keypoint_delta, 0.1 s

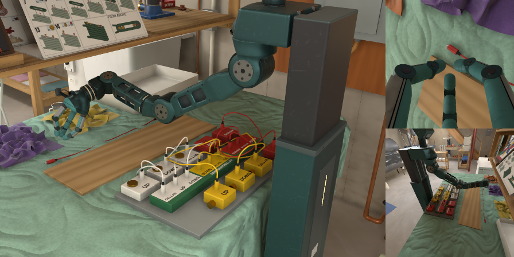R -441 660 1386, -46 82 -34, 66 57 49, 15, tips 0 -16 152, 14 8 152, -14 8 152. Base. Camera 1549, 1 42 91, 100 -2 0

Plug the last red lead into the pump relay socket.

R500521500497497498503502502t500500501i500500500m500500500 B500500500
